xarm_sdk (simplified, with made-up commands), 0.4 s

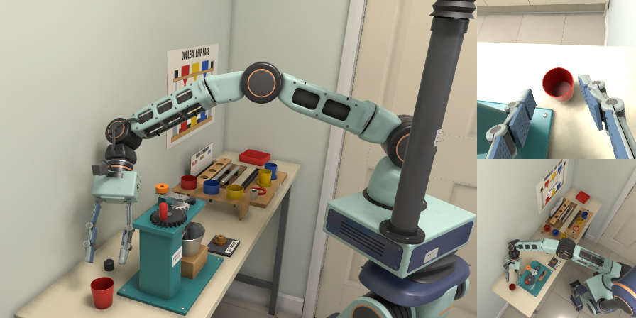R 306 612 94, -53 37 -76, 58 82 0, 58. Camera -479 879 621, 74 -57 -34, -59 -81 7
arm.set_servo_cartesian([306.0, 612.4, 93.9, -179.9, -40.4, 144.8])
arm.set_gripper_position(358)

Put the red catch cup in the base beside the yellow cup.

arm.set_servo_cartesian([288.3, 627.0, 64.0, -179.8, -40.4, 144.3])
arm.set_gripper_position(407)
